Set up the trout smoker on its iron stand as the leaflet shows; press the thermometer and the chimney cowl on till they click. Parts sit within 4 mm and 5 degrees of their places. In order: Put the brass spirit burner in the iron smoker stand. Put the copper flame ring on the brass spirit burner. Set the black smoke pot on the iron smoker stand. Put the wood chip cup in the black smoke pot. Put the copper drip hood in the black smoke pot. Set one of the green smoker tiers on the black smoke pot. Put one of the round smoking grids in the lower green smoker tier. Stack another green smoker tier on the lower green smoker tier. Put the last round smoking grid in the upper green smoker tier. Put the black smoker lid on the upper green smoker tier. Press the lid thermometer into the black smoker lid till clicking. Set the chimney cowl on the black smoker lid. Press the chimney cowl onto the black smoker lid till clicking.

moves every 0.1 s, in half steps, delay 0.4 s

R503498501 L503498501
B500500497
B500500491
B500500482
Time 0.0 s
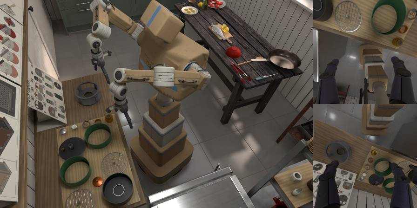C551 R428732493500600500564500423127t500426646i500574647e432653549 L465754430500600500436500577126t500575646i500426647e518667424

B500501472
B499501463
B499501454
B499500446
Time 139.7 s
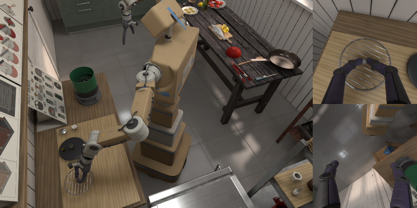C551 R459731593500600500462500407127t500426646i500574647e506659620 L408789360456584469443500582007t500511645i500488646e489707382

L489460609502528499500
L489458609502528499500
L489460609502528499500
L489460609502528499500
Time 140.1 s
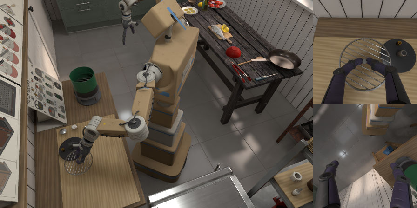C551 R459731593500600500462500407127t500426646i500574647e506659620 L405781383451585479460500592007t500511645i500488646e490706382

L489460609502526499500
L487458610500528500500
L489458609500528500500
L489458609502528499500
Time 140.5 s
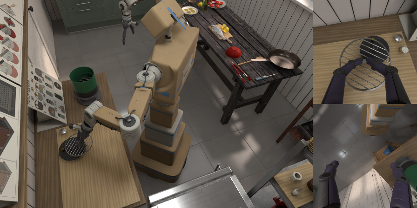C551 R459731593500600500462500407127t500426646i500574647e506659620 L402773406448585489480500598007t500511645i500488646e483705383

L489458609502528499500
Re498500497 L489460606500526500500e425484546
L489458606500526500500e430472550
L489456606500526500500e436458552
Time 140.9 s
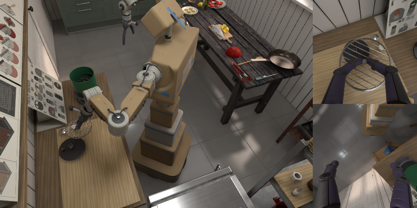C551 R459731593500600500462500407127t500426646i500574647e506659620 L398765429447585500500500600007t500511645i500488646e469704387

L489458606500528500500e444448557
L489458606500528500500e453442558
L489458606501528502500e460438563
L490460608501528502500e465440567
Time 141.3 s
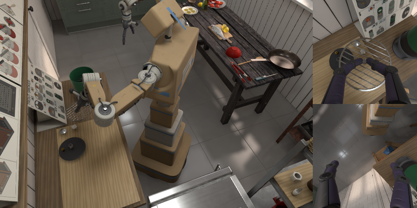C551 R459731593500600500462500407127t500426646i500574647e506659619 L395757452448585511520500598007t500511645i500488646e453701396

L489472609502528499500e465452574
L488486612502528499500
L487496613501530502500
L488500614501530502500
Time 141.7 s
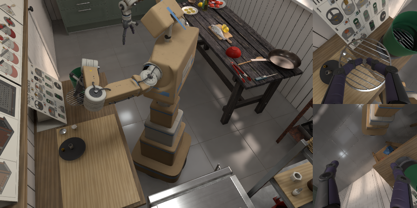C551 R459731593500600500462500407127t500426646i500574647e506658619 L392749475451585521539500592007t500511645i500488646e443688409

L489502613503530501500
L489502609503528501500
L493502589501524502500
L495500568501518502500
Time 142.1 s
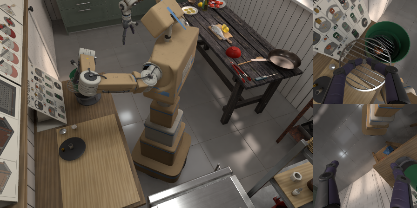C551 R459731593500600500462500407127t500426646i500574647e506658619 L388747499457585530558500582007t500511645i500488646e435681425

L499498534
hold
hold
hold
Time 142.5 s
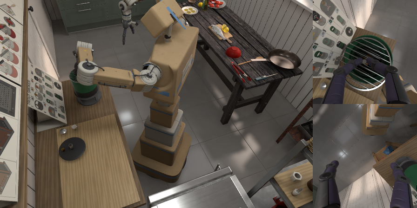C551 R459731593500600500462500407127t500426646i500574647e506658619 L385748520464585537572500570007t500511645i500488646e429681442

hold
hold
L503498501
L502500499
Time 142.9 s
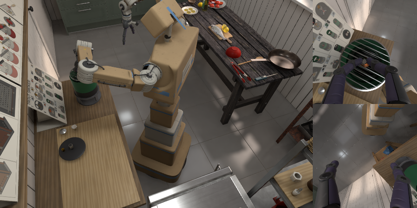C551 R459731593500600500462500407127t500426646i500574647e506658620 L385748523464585539573500568007t500511645i500488646e429682445

hold
hold
hold
L504510499
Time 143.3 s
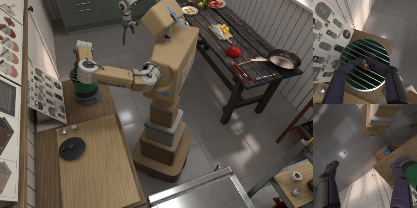C551 R459731593500600500462500407127t500426646i500574647e506658619 L385748523464585539573500568007t500511645i500488646e429682445

L504522499
L504530499
L504534499
L502536499
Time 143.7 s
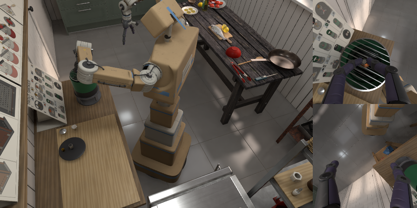C551 R459731593500600500462500407127t500426646i500574647e506658619 L385749522464585539573500568007t500511645i500488646e429682445

L504538499
L504532499
L504524499
hold
